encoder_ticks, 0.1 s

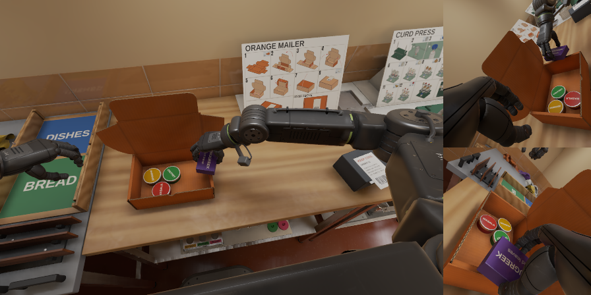R joints 67 44 -89 113 70 -39 -2, 446 -26 122, 4 11 -99, 32 94 12, 49, tips 12 8 105, 20 70 105, 5 70 105, -9 36 47, -19 36 43. L joints 38 100 -50 130 110 -30 -29, 402 284 235, 15 -14 -98, -66 73 -21, 24, tips 13 -22 104, 17 -58 105, 4 -58 105, -11 -58 102, -23 -60 92. Torso joints 824. Base. Head -10 54. Camera 125 -12 624, 58 -10 -81, -17 -98 0
2814,2549,1039,3332,2846,1603,2027,49,12,8,105,20,70,105,5,70,105,-9,36,47,-19,36,43,2478,3184,1480,3523,3301,1710,1713,24,13,-22,104,17,-58,105,4,-58,105,-11,-58,102,-23,-60,92,824,0,0,2048,1935,2663

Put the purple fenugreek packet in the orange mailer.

2833,2455,1030,3238,3017,1583,1800,34,13,31,101,19,58,104,4,59,103,-9,35,47,-18,36,43,2478,3184,1480,3523,3303,1710,1712,24,13,-21,104,17,-58,105,4,-58,105,-11,-58,102,-23,-60,92,824,0,0,2048,1935,2662
